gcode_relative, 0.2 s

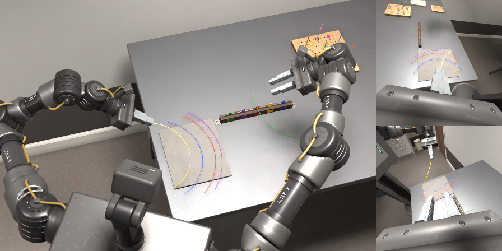R 657 -245 1114, -27 76 -59, 94 34 0, 26. L 502 109 997, 17 -78 -61, -98 -21 0, 0. Base. Camera -308 -214 2483, 48 12 -87, 26 -96 2

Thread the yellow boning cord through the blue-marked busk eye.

T2 G91 G1 X-39.0 Y-2.3 Z26.5 A-1.3 B-0.4 C-0.1 S0.0
